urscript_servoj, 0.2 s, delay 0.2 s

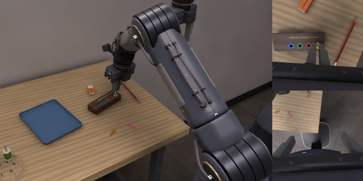R joints -28 24 4 82 -19 85 35, 440 -68 295, 0 0 -100, 0 -100 0, 110. L joints -19 57 0 71 -32 47 37, 621 39 63, 26 -1 -97, -1 -100 1, 6. Torso joints 502. Camera -44 634 663, 56 -60 -56, -71 -71 5
servoj([-0.4882, 0.4239, 0.0660, 1.4236, -0.3250, 1.4892, 0.6107]) # right
rq_move(0) # right
servoj([-0.3235, 0.9974, -0.0032, 1.2441, -0.5559, 0.8245, 0.6374]) # left
rq_move(240) # left
set_torso([0.502])

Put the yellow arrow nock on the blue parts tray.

servoj([-0.4881, 0.4240, 0.0660, 1.4227, -0.3250, 1.4900, 0.6104]) # right
servoj([-0.2128, 0.9095, 0.0444, 1.2290, -0.5535, 0.8910, 0.5143]) # left
rq_move(254) # left
